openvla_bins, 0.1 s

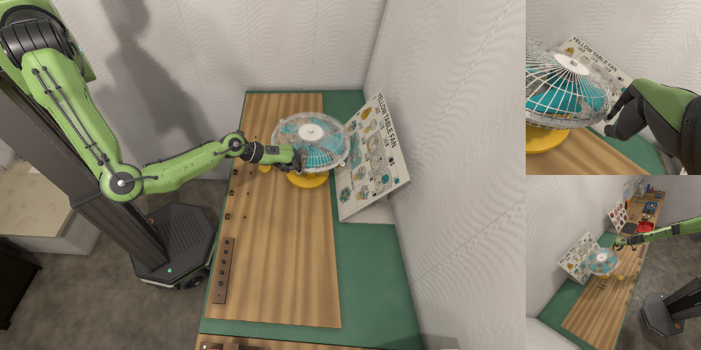R 95 -23 862, 47 52 71, 88 -31 -35, 11, tips 15 29 124, 15 65 125, 6 44 74, -10 40 66. Base. Camera 887, -7 -61 -79

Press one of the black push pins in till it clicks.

128 129 129 128 127 127 29 128 128 128 128 128 128 128 128 128 128 128 128 128 128 128
